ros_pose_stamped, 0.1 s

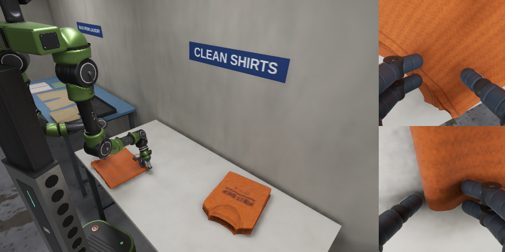R 399 -234 22, 5 13 -99, 34 93 14, 40, tips 0 -29 146, 12 28 147, -12 28 147. L 316 22 91, 19 8 -98, -92 -34 -21, 38, tips 0 28 145, 12 -27 147, -12 -27 147. Base. Camera -518 -1042 1017, 77 40 -50, 46 -89 -1
right_pose: {position: {x: 0.3992, y: -0.2342, z: 0.0217}, orientation: {x: 0.172, y: 0.983, z: 0.070, w: 0.013}}
right_gripper: {position: 0.0401}
right_thumb: {thumb_x: 0.0000, thumb_y: -0.0291, thumb_z: 0.1456}
right_index: {index_x: 0.0115, index_y: 0.0280, index_z: 0.1466}
right_middle: {middle_x: -0.0115, middle_y: 0.0281, middle_z: 0.1466}
left_pose: {position: {x: 0.3162, y: 0.0222, z: 0.0910}, orientation: {x: -0.815, y: 0.570, z: -0.058, w: 0.087}}
left_gripper: {position: 0.0377}
left_thumb: {thumb_x: 0.0000, thumb_y: 0.0275, thumb_z: 0.1453}
left_index: {index_x: 0.0115, index_y: -0.0271, index_z: 0.1467}
left_middle: {middle_x: -0.0115, middle_y: -0.0274, middle_z: 0.1467}
base: {forward: 0.0000, left: 0.0000, turn_left: 0.000}

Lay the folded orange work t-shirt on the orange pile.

right_pose: {position: {x: 0.3990, y: -0.2344, z: 0.0206}, orientation: {x: 0.172, y: 0.983, z: 0.069, w: 0.013}}
right_gripper: {position: 0.0407}
right_thumb: {thumb_x: 0.0000, thumb_y: -0.0292, thumb_z: 0.1455}
right_index: {index_x: 0.0115, index_y: 0.0281, index_z: 0.1468}
right_middle: {middle_x: -0.0115, middle_y: 0.0280, middle_z: 0.1468}
left_pose: {position: {x: 0.2938, y: 0.0033, z: 0.0920}, orientation: {x: -0.859, y: 0.502, z: -0.052, w: 0.090}}
left_gripper: {position: 0.0397}
left_thumb: {thumb_x: 0.0000, thumb_y: 0.0286, thumb_z: 0.1456}
left_index: {index_x: 0.0115, index_y: -0.0280, index_z: 0.1469}
left_middle: {middle_x: -0.0115, middle_y: -0.0284, middle_z: 0.1468}
base: {forward: 0.0000, left: 0.0001, turn_left: 0.000}
